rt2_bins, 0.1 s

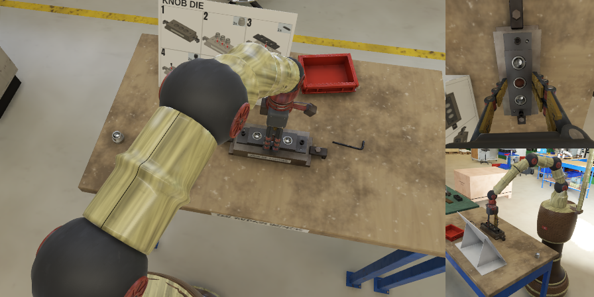R 627 -254 63, -1 1 -100, -100 7 1, 55. Base. Camera 89 -196 968, 47 8 -88, 13 -99 -2

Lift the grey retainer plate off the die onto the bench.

0 128 128 132 128 128 128 167 128 128 128
